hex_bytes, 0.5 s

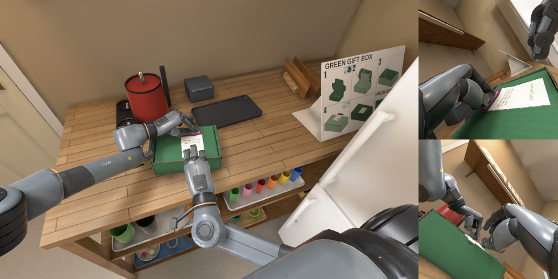R -53 489 367, -11 42 90, -14 -90 41, 19, tips 17 29 124, 25 64 125, 6 64 125, -13 40 67. L -64 510 508, 64 70 32, -55 70 -45, 0, tips 17 -45 120, 24 -54 126, 6 -52 125, -13 -41 61. Base. Head -24 48. Camera 597, 0 74 67, 100 0 0

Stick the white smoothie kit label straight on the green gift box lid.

5608EF62E90C8AB8A3B4B8007C980080283880080083880080080080090772E6D6800800800FF37F28067F27FD7C4805800800800800800800800800803800800
